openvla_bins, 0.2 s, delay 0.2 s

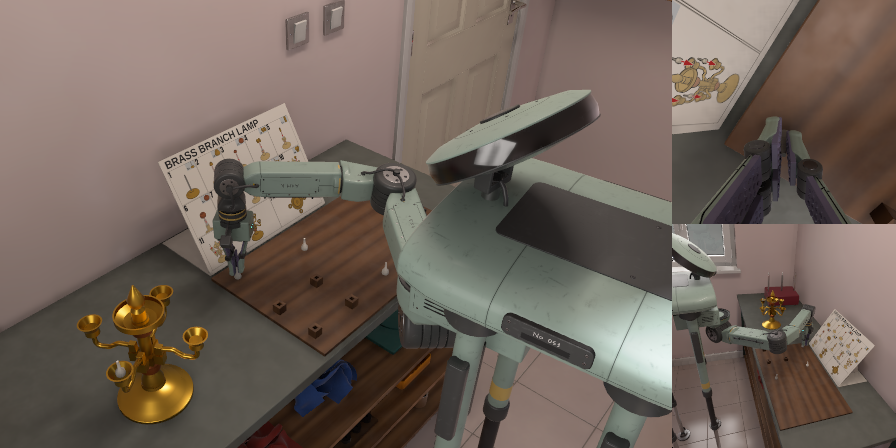R -237 99 1612, -2 80 59, 99 8 -8, 4. Base. Camera 1903, 2 -81 -59

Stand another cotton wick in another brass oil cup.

128 124 124 128 128 128 0 128 128 128
